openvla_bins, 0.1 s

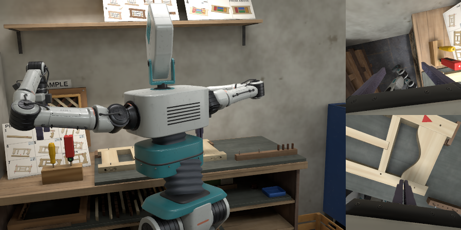R 147 133 1883, 4 98 19, 92 -11 38, 5. L -528 73 1398, 4 98 19, -17 -18 97, 128. Base. Camera 620, -4 -98 -19

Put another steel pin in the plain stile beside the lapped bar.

110 131 121 128 124 128 0 128 128 128 128 128 128 255 128 128 128
